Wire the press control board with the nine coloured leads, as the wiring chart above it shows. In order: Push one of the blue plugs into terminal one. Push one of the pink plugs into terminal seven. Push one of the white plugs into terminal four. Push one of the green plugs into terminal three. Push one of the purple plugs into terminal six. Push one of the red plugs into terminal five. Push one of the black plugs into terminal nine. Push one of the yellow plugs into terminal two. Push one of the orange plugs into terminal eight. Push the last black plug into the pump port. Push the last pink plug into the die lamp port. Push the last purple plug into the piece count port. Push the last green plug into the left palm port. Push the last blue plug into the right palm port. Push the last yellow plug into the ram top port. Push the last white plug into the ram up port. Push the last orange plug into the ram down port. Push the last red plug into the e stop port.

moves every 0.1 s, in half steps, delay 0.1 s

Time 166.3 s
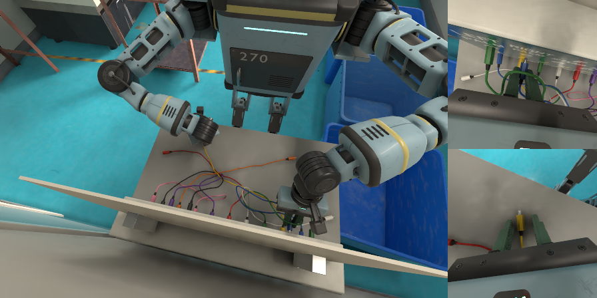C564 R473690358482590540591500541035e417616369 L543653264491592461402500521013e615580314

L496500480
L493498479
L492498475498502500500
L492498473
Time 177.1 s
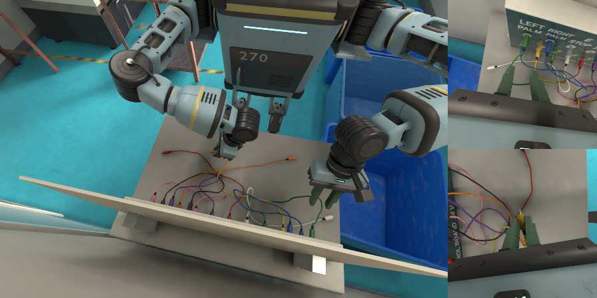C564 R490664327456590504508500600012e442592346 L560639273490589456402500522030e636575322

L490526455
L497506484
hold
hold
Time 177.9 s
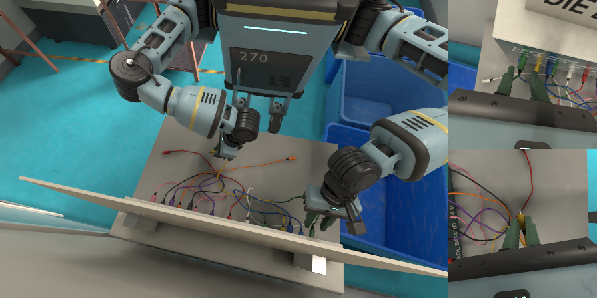C564 R489664327456590504508500600012e442592346 L557646262490590457402500522030e630579319

L495520487
L495518487
L498516490
L498510492
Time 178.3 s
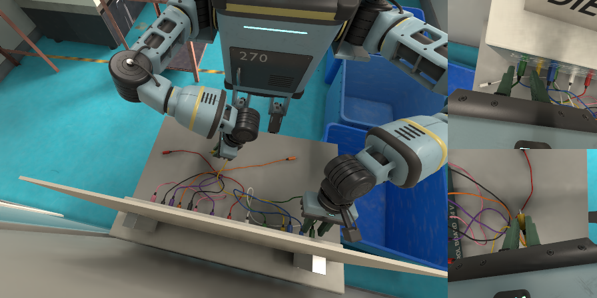C564 R490664327456590504508500600012e442592346 L556650259490590457402500522030e628581317

L499506496
hold
hold
L500500500500498500470
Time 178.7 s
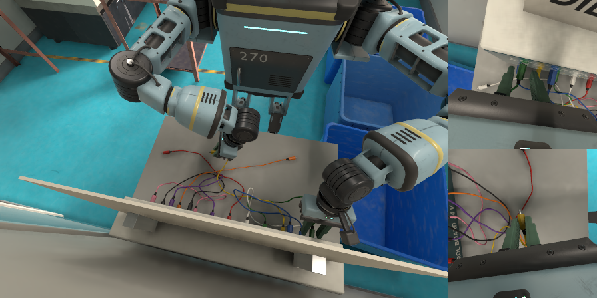C564 R490664327456590504508500600012e442592346 L556652258490590457402500522030e627582317

hold
L500500500500500500500
hold
hold
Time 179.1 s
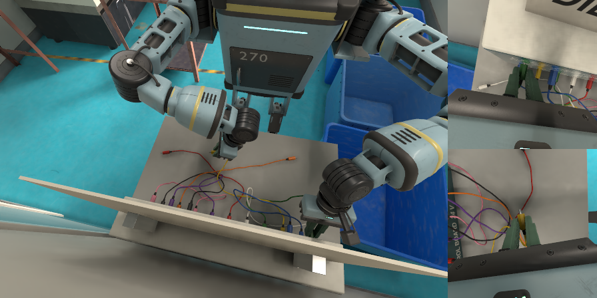C564 R490664327456590504508500600012e442592346 L556652258491590457402500521013e627582317

hold
L497498495504502499500
L495498489506504499500
L494498481
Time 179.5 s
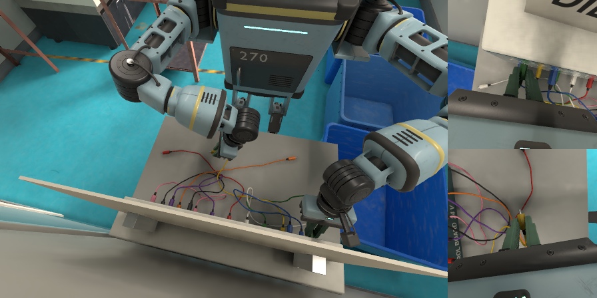C564 R490664327456590504508500600012e442592346 L556652258491591460402500522013e626582317

L492498475
L492498473
L493498477
L495500485
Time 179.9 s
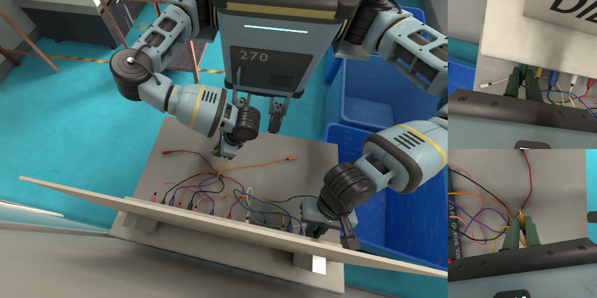C564 R490664327456590503508500600012e442592346 L556652258492592462402500522013e625583316

L497500495
L497500497
hold
hold
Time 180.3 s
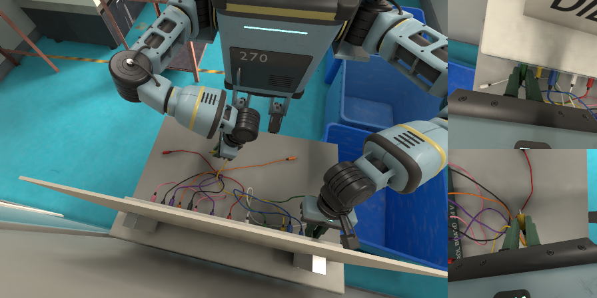C564 R490664327456590504508500600012e442592346 L556652258491591460402500522013e626582317

L498500498
L498500502
hold
hold
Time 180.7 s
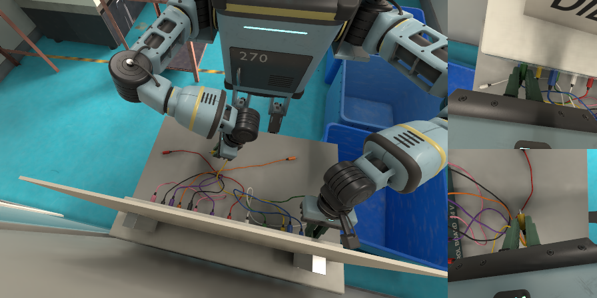C564 R489664327456590504508500600012e442592346 L556652258491591460403500522013e626582317

hold
L496500491
L494500483500500500517
L495500487
L499498504500500500523
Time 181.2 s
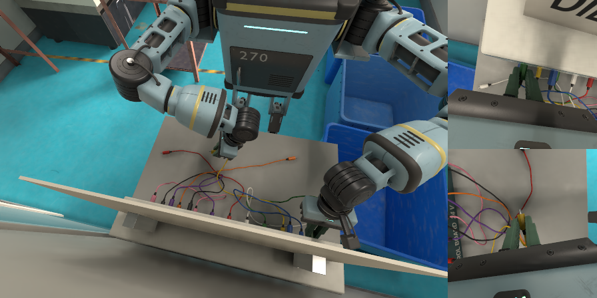C564 R490664327456590504508500600012e442592346 L556651257491591460402500522018e625583317

L508480527
L513456542500498500500
L520450551500486500500
L526456554500474500500e524464517
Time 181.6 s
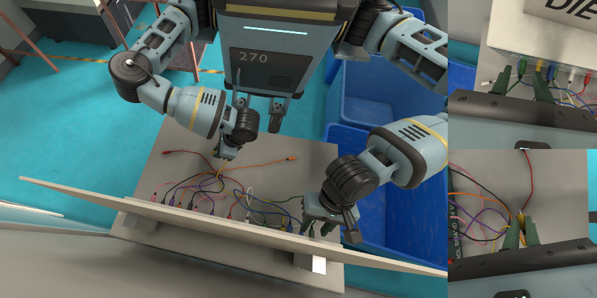C564 R489664327456590504508500600012e442592346 L557647261491591460402500522041e629580318

L529468549500466498500
L530480544500464498500
L532488544500462500500
R502498498500498500500 L535494546500462500500
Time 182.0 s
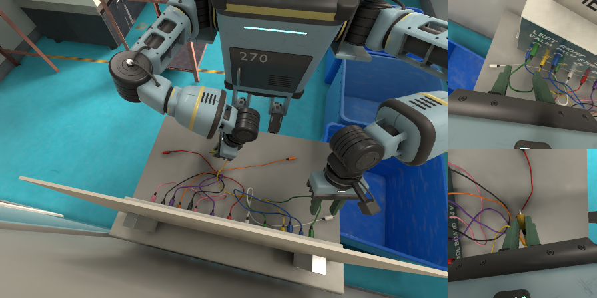C564 R489665327456590504508500600012e442592346 L563640272501591458400500499041e633574321

R511492483500492500500 L537500545500462498500
R521486467500484500500 L538506543500464498500
R525482457500474500500 L539514536500464500500
R527480455500466500500 L540522532500462500500
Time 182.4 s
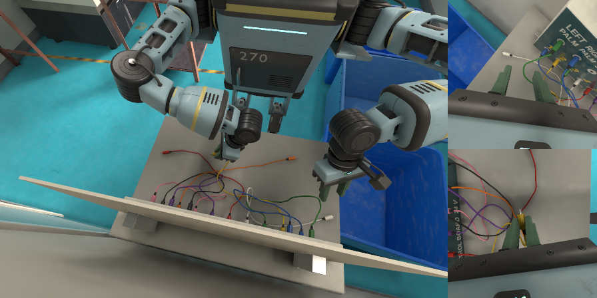C564 R492663323456590501502500600012e445591345 L571639282512591459404500471041e637572323

R527480455500462498500 L541528528502462498500e507504503
R527482455500462498500 L540532524502464498500
R527482457500462500500 L539536518500464498500
R527484457500462500500 L538544514500462500500
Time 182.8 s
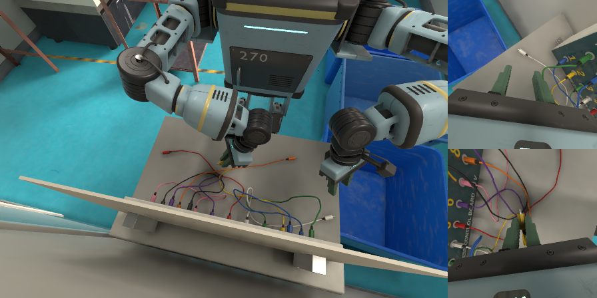C564 R498658313458590489475500597012e450588344 L579645288523591465416500445041e639574324

R527480457500462500500 L535544511500462500500
R527482457500462498500 L533544509500464498500
R527482457500462498500 L528544506498464498500
R529480457498462498500 L524548505498462500500
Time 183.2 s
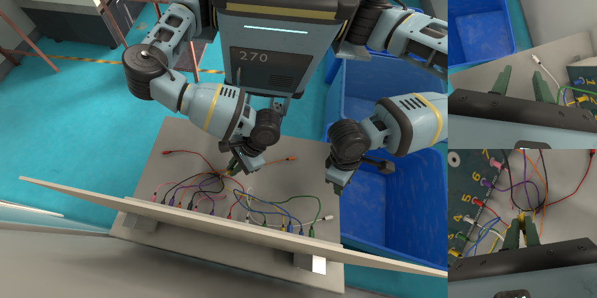C564 R504655304462590478448499585013e454585343 L587654291533590472435500424041e640579323

R531480456498460500500 L519552504500462500500
R529482457500460500500 L514554499500464498500
R527484457500462500500 L503562487500468498500e471530482
R525486456500462498500 L494566473500474500500e463532480
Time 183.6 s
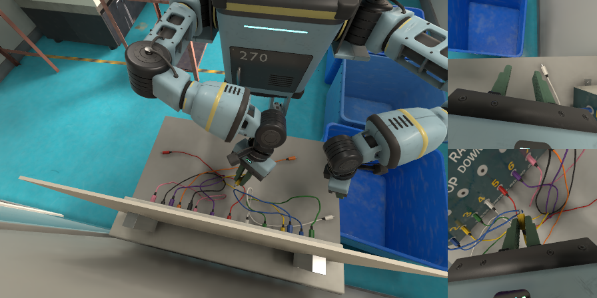C564 R510651295470590468425499567013e457583342 L592666291540590482459500409041e638586321

R522492452500462498500 L487558443500486500500
R522496450500462500500 L482544420
R516506451500462500500 L481528424
R510512451500464498500 L485514442
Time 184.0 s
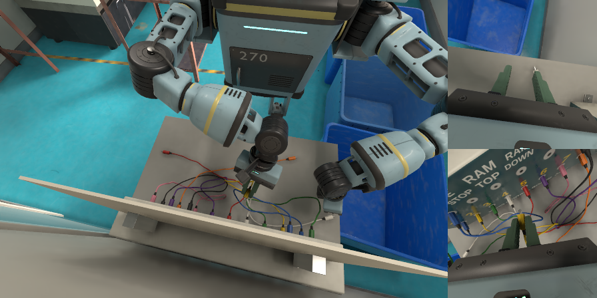C564 R516649285481590461410499543013e459583342 L589678280542590487471500404041e628593317

R501518457500472498500 L493504469
R496520464498482500500 L498500490498500500500
R497514478498492500500
hold
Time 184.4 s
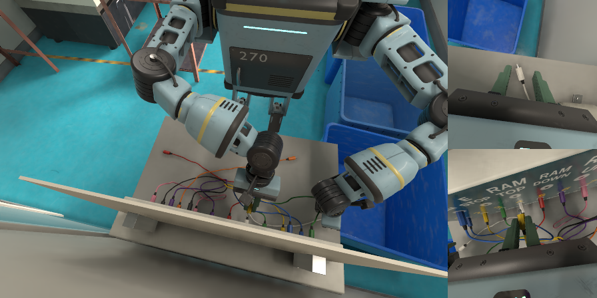C564 R516652275490590457403500523013e459587341 L588680272542590487471500404041e623595315

hold
hold
hold
R498500492500498500500 L498512500500498500500
R497498484500496500500 L494524501500496500500
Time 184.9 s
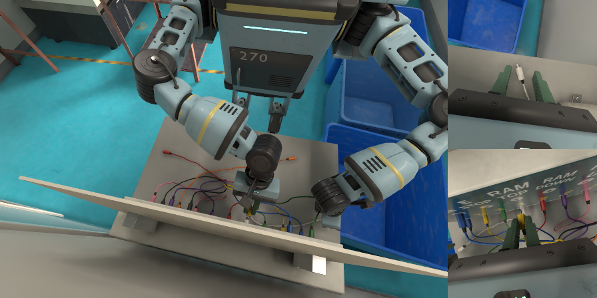C564 R517653274490590457402500522013e459588341 L588680272542590487471500404041e623595315

R498500482500496500500 L494536501500496500500
R498500482 L498538498
R498500482 L500532500
R496498482 L500522502500500500460
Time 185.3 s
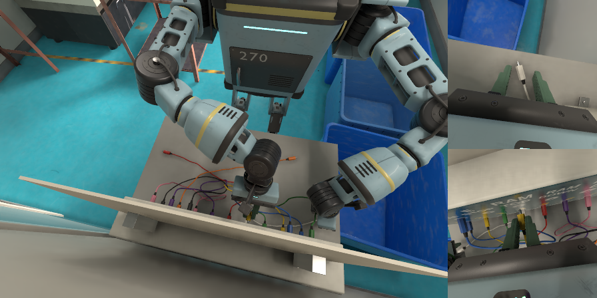C564 R516653271491590457402500519013e460588341 L587687272542590488473500404041e621600315

R496498482 L500510500
R495500479 L500508500
R494500475
R494500473
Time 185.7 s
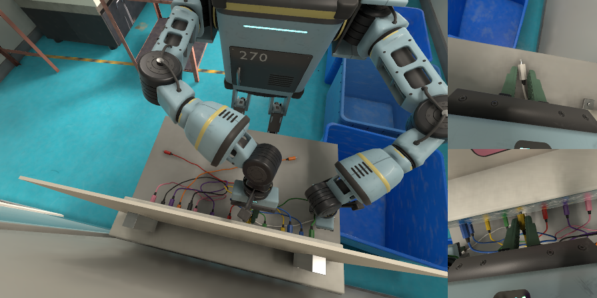C564 R515652268491590458402500519013e462589340 L586689272542590487473499404014e620601315

R495500477
R493500479
R496500491
R500500502
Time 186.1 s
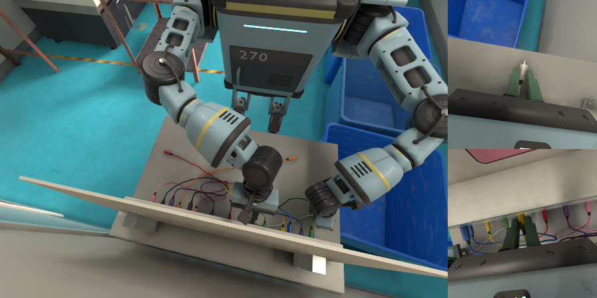C564 R515652267491591458402499520013e463589340 L586689272542590487473499404013e620601314

R501500504
hold
hold
R499500496
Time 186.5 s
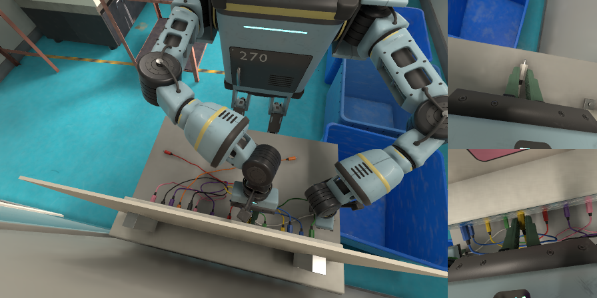C564 R515653267491590456402500519013e461589340 L586689272542590488473500404013e620601314

R498500492502500500517
hold
R500498500
R505482521500502500500
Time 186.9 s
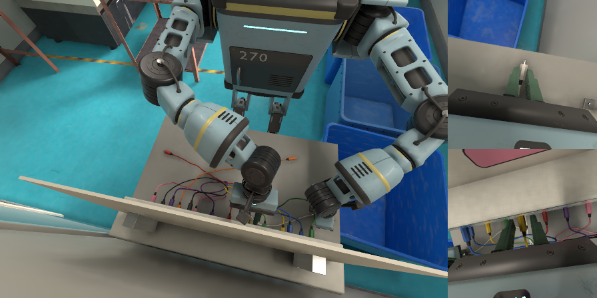C564 R515652267491590457402500519030e462589340 L586689272542590488473500404013e620601314

R501460541500506500500
R485452554500518500500
R466460561500530502500
R449476558500536502500e459466517
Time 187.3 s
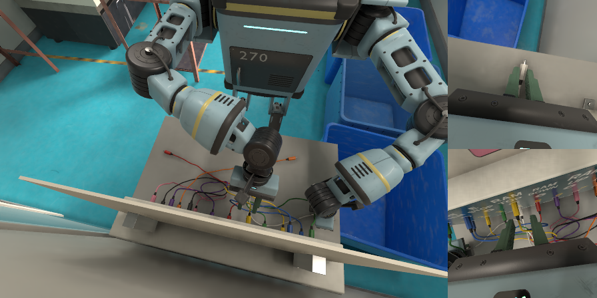C564 R513644276488590458404500529030e457584342 L586689272542590488473500404013e620601314

R440492552500538500500e457476518 L502504500
R435504549502538500500 L501482506500504502500
R437510549502538500500 L500456518500512502500
R438516551500538500500 L493432541500522500500e533446509
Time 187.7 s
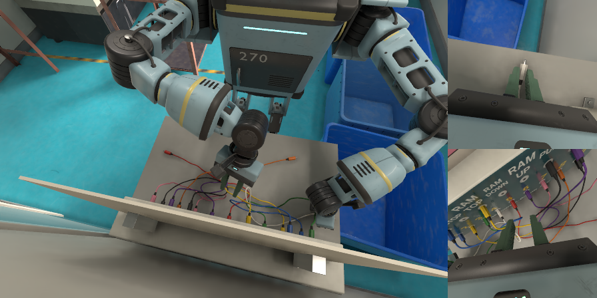C564 R500643288477590463416500554030e448579346 L587686273541590487470499404013e621600315

R440524552500536502500 L488428564500530498500
R439530550502536502500 L478434577500532500500
R443534547502538500500 L469444581502532500500
R443534547500538500500 L451448572502534500500
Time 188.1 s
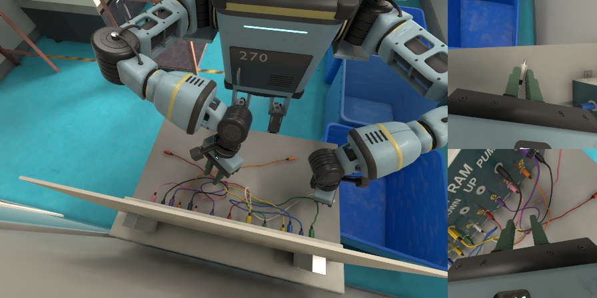C564 R487648299467590471434500575030e439580350 L583672287537590477450499413013e629589317

R443534547500536500500 L434448562502534500500
R443534547502536500500 L419450549502534500500
R443534547502538502500 L410454536500534498500e433468486
R445534547500538502500 L406458527500534500500e430468489
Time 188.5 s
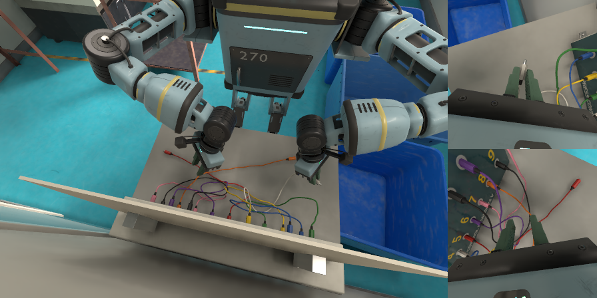C564 R474655309461590481458500591030e431583354 L567660300531590469429499429013e624582316

R445534547500536500500 L402458522502534500500
R445534549500536500500 L399460516502536500500
R445536549500538500500 L395466509500534500500
R445534549500538500500 L394470501500534502500
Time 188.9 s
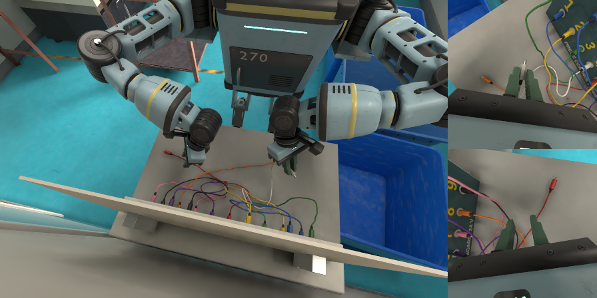C564 R462663319457590493484500599030e423588359 L546652304522590462413500450013e608577314

R445534549502536500500 L392474495500534502500
R447534549502536500500e467514534 L393480489500534502500
R447536549500538500500 L390484485498536502500e426496510
R449542546500538500500 L389486482498536500500
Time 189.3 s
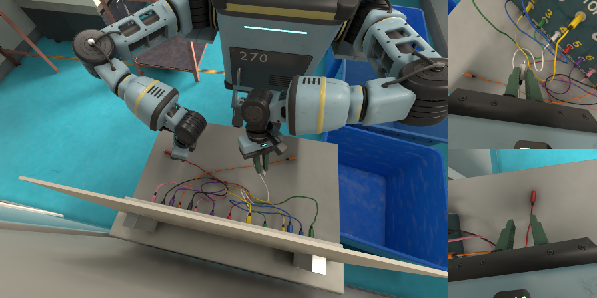C564 R450670330457590506512500599030e415592367 L522646303512590458404500473013e592575315

R452544543500536500500 L390486477498536500500
R459544538500526500500 L397496468500534502500
R469534525500516500500 L404506454500534502500
R485520514 L418522436500534502500
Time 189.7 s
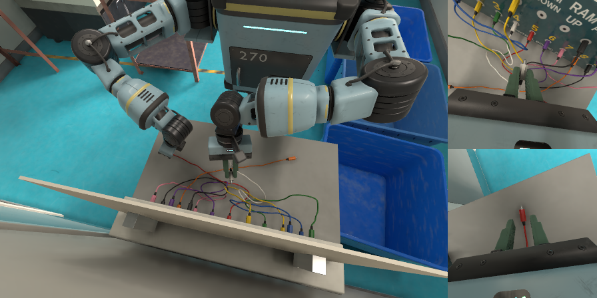C564 R440680338459590515535500594030e409597375 L499644297500590457400500499013e576577318

L438534426498532502500
R500500500 L464534430498524502500
L482530447498514502500
L495518470500506500500
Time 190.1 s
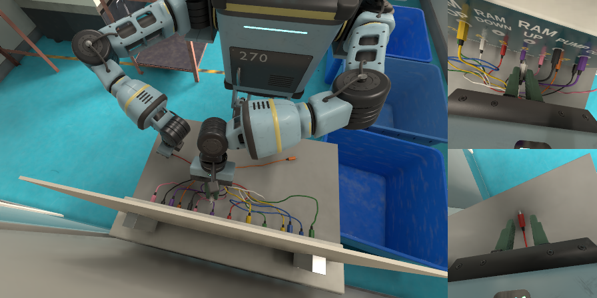C564 R439681339460590516536500593030e408598376 L487650283491590457402500520013e567585319

hold
hold
hold
L498500490498500500500
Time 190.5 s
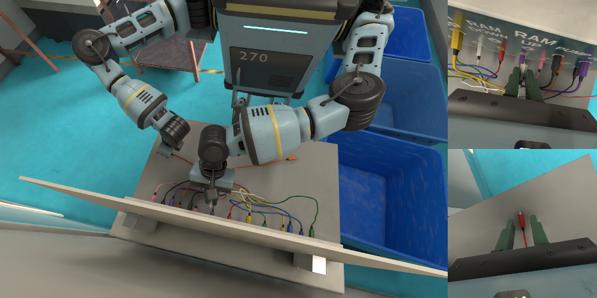C564 R439681340460590516536500593030e408598376 L487652280491590458402500521013e566587320

L496500480
L494502481
L494500483
L496500482
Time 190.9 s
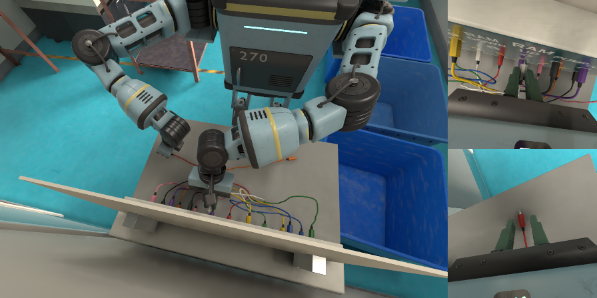C564 R439681339460590516536500593030e408598376 L486652277490590457402500522013e565588320

L496500482
L496500482
L495500479
R500502498 L494500473
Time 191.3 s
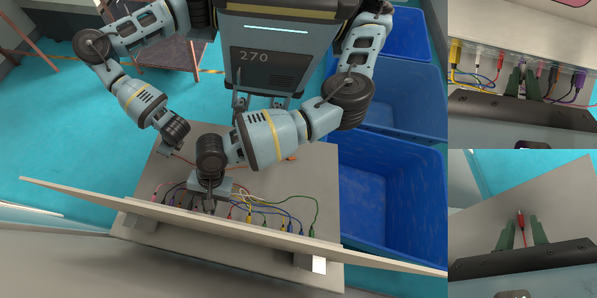C564 R439681340460590516536500593030e408598376 L486652275491590458402500521013e563589321

L493500469
L494500471
L495500479495502503500
L497502488
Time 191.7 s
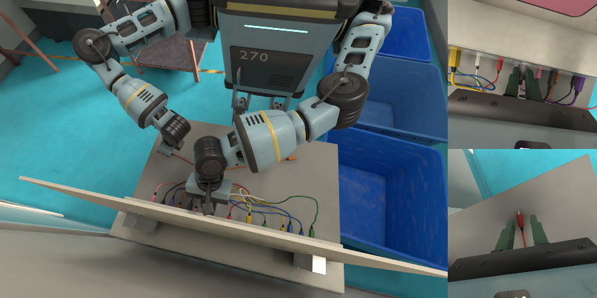C564 R439681340459590516536500593030e408598376 L485651273491591459402500521013e561590322

L500502500
L500502502
hold
hold
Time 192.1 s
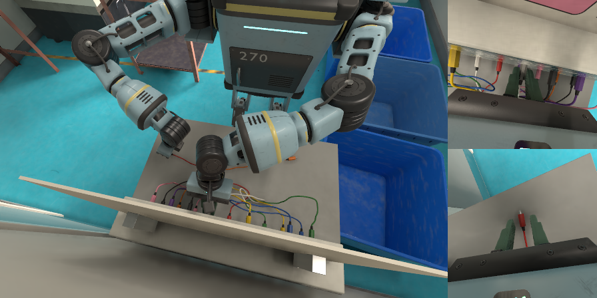C564 R439681339460590516536500593030e408598376 L485652273490590457402500522013e563589321

hold
hold
L499500496
L498502492500500500517
L499502494500500500500
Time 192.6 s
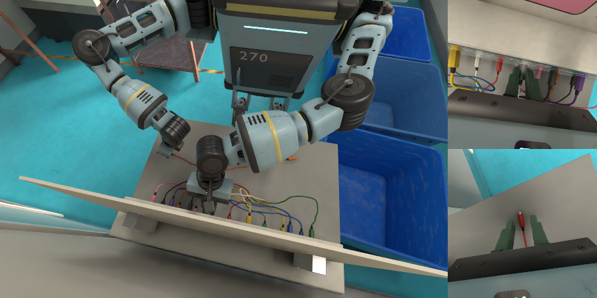C564 R439681340460590516536500593030e408598376 L485652273490590457402500522013e563590321

L500498502
L507478521500498500500
L516458537500494500500
L529454547500482500500
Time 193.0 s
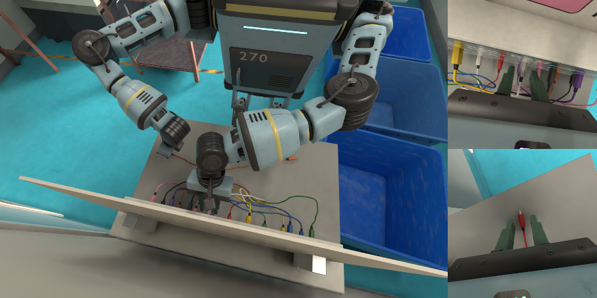C564 R439681339460590516536500593030e408598376 L486649276490590457402500521030e564588320

L543462548500468500500
L551476544500462500500
L555488537502462498500
L559498534502462498500
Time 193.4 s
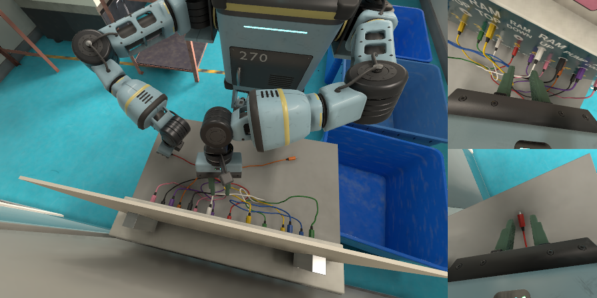C564 R439681339460590516536500593030e408598376 L496642286500589455400499498030e571580319

L559504536502460500500
L559510536500460500500
L557516535500462500500
L557522535502462500500
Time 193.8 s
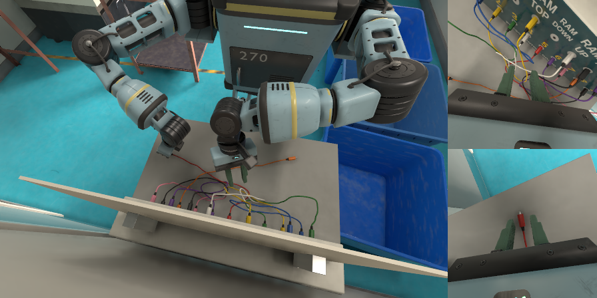C564 R439681340460590516536500593030e408598376 L508643293513590457405499470030e576577318

L555526535502462498500
L554528533500462498500
L552530533500462500500e515506495
L552532531502462500500
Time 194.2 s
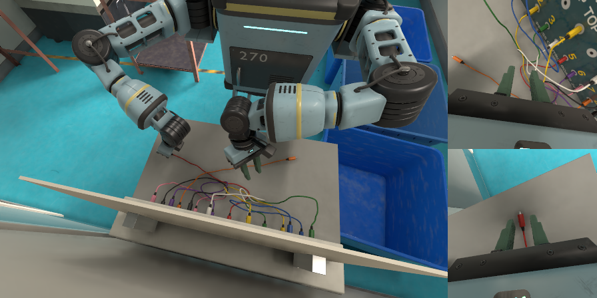C564 R439681339460590516536500593030e408598376 L520649301524590463417499444030e580578316

L550532532502462500500
L551532534500460500500
L551532534500462500500
L551532536500462498500
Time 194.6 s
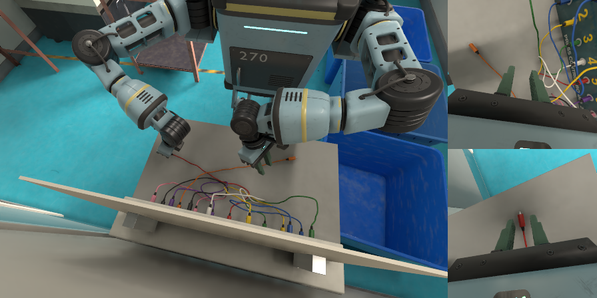C564 R439681339460590516536500593030e408598376 L531656308533590472437499422030e585581315

L551532534502462498500
L549532534502462500500
L551532534500462500500
L551532536500462500500
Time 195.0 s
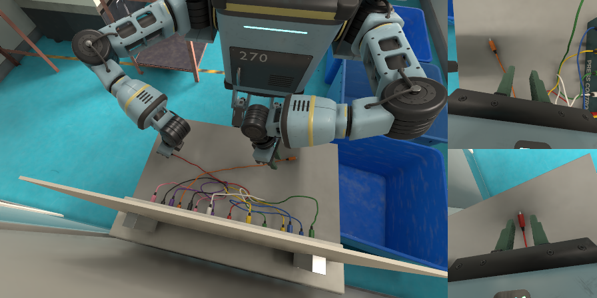C564 R439681339460590516536500593030e408598376 L542663316540590483461500408030e590586313

L549532534500462500500
L547534535500462500500
L546534533500462500500
L546536533502462500500
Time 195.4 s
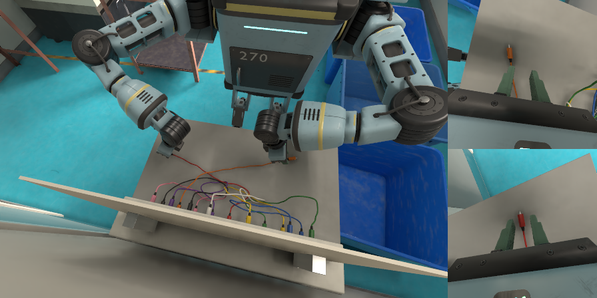C564 R439681339460590516536500593030e408598376 L553670323543590495489499401030e598591312

L544538531502464500500
L537540529500472500500
L529534522500482500500
L518520515500490500500e510506500
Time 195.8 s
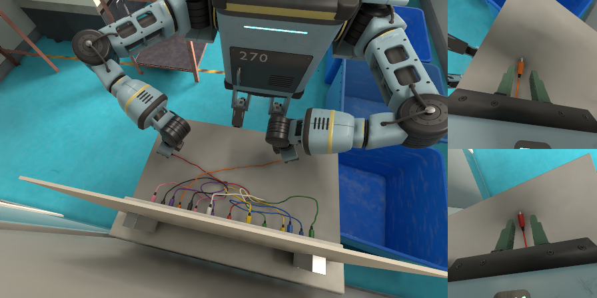C564 R439681339460590516536500593030e408598376 L562679330543590505513500401030e606597312

hold
L500500500
hold
L500502498
L496512493
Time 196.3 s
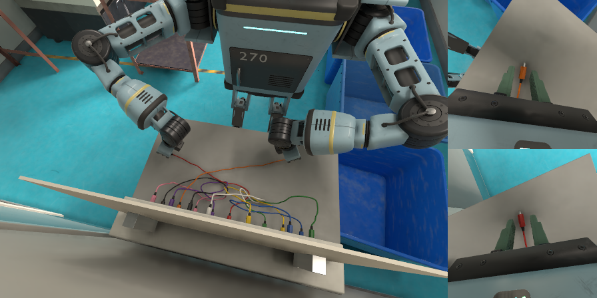C564 R439681339460590516536500593030e408598376 L563680331543590506516500401030e608597312

L495522489
L496532491
L497538497500502500500
L500532500
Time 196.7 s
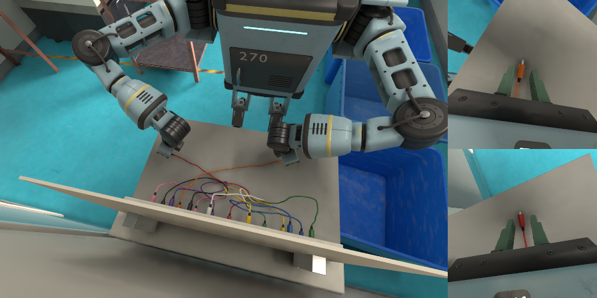C564 R439681339460590516536500593030e408598376 L562684329543590507516500401030e606600312

L500522500500500500500
L500512500
hold
L500504500500500500470
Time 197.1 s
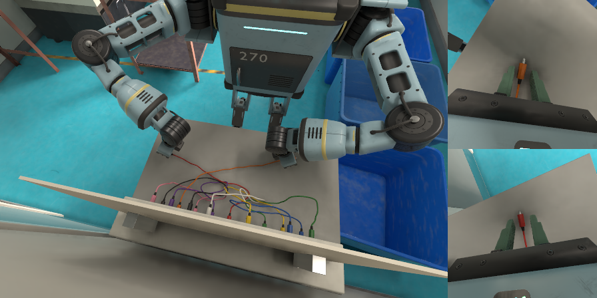C564 R439681340460590516536500593030e408598376 L562689329543590506515500401030e605603312

hold
hold
hold
L498492500502504502500
